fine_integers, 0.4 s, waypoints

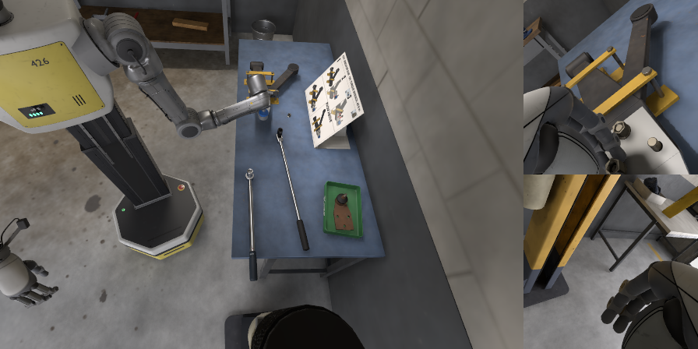R 486 -226 193, 0 0 -100, 99 17 0, 43, tips 14 21 134, 25 81 135, 7 80 136, -11 81 131. L -12 726 97, -1 -1 -100, 88 -47 0, 10, tips 16 -37 134, 26 -63 135, 6 -64 134, -11 -43 68. Base. Camera 826 250 1025, -42 28 -87, 45 89 7
48580,-22560,19337,-20232,-24034,6,4306,1372,2104,13408,2505,8052,13502,653,8007,13553,-1129,8105,13093,-1197,72604,9657,26939,16120,-115,954,1645,-3745,13350,2556,-6254,13493,601,-6384,13439,-1112,-4336,6814,0,0,0

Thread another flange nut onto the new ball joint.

48530,-22625,19346,-20231,-24036,-17,4322,1350,2013,13451,2507,8047,13505,655,8000,13554,-1132,8100,13095,-1494,72518,9709,31284,2331,-55,0,1742,-5628,12652,2357,-5234,13139,605,-5386,13005,-1114,-4463,6310,4,-17,4
